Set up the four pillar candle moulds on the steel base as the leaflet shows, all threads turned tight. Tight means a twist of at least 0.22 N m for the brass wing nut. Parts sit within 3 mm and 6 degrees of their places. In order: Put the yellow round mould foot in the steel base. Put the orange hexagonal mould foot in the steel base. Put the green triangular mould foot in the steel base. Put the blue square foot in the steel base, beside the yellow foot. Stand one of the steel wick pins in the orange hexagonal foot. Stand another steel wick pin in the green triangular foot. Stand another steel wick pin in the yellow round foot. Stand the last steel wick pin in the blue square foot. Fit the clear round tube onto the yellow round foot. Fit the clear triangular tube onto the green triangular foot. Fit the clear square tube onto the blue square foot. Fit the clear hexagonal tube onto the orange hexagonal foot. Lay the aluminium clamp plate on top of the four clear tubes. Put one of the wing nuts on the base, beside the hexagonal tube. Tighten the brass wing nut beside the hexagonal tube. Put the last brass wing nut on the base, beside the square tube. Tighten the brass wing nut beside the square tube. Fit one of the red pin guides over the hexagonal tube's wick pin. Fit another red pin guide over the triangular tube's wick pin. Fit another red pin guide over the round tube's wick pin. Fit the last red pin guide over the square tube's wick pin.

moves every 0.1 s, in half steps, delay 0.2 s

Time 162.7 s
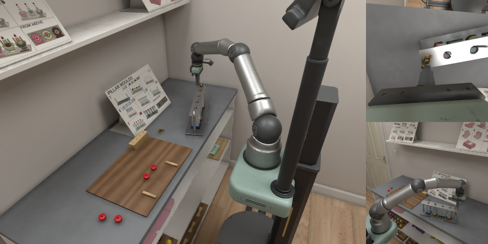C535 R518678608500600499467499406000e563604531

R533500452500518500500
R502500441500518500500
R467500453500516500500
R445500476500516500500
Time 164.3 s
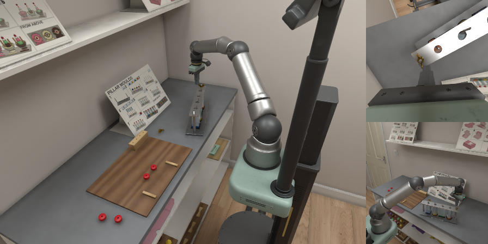C535 R516674604501600500442500418000e561599527

R528504503500488500500
R518512502500492500500
R506520501500500500500
R498524500500516500500
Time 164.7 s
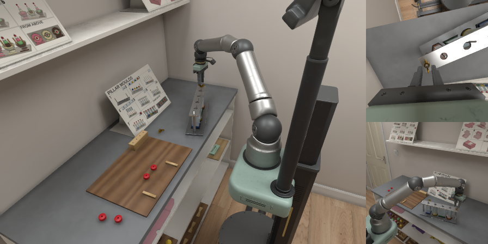C535 R522675604500600500449500414023e565597527

R500522500500534500500
R500512500500558500500
R500504500500582500500
R500500500500592500500
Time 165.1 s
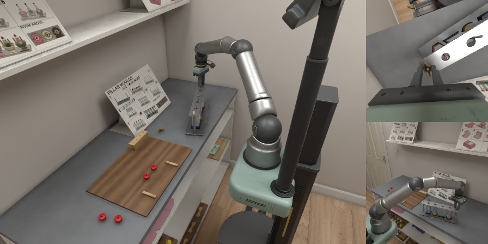C535 R522679604500600500428500430023e563598527

R500500498500594500500
R500500500500594500500
R500500502502594500500
R502500504502594500497e485498493
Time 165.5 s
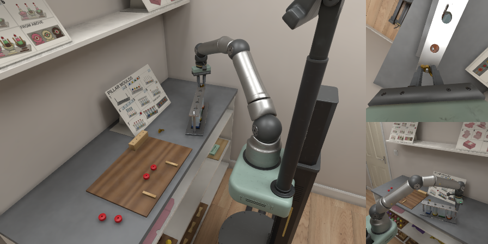C535 R522679604500600499400500493024e559597525

R502498502500588500508
R502498502500556500500
hold
hold
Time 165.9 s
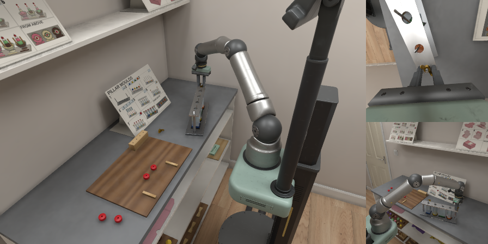C535 R522679604500600500413500549025e556596524

hold
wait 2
R502498502500504500510
R502498502500504500507
hold
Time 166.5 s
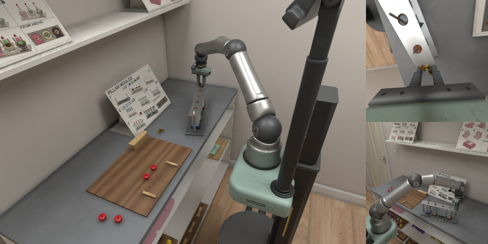C535 R522679604500600500414500550034e556596524

hold
R500490500
R500472500
R489456487502496500525
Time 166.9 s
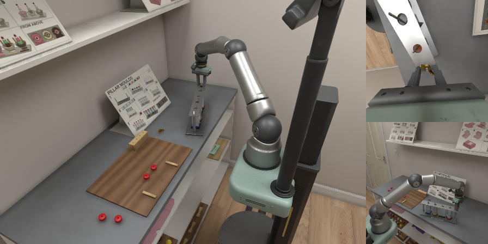C535 R522677604500600500414500551032e556596524

R470452465502490502500
R452462447502480502500
R443484436504472504500
R438502430504466504500
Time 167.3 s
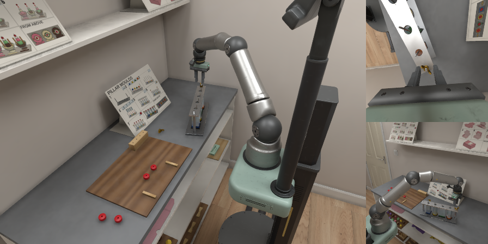C535 R516669598499600501410498544032e555590517

R440510428506462503500
R438516430506462503500e499472468
R440518430506464503500e499478472
R441520432506464503500
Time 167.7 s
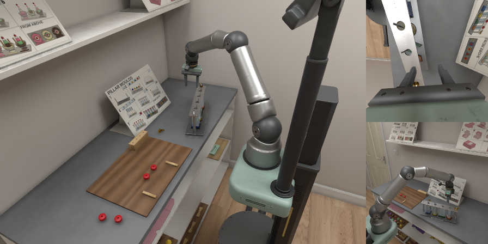C535 R502671582495600505402494518057e554582509

R441522432506464503500
R441522432508464503500
R441522432508464503500
R441522432508464501500
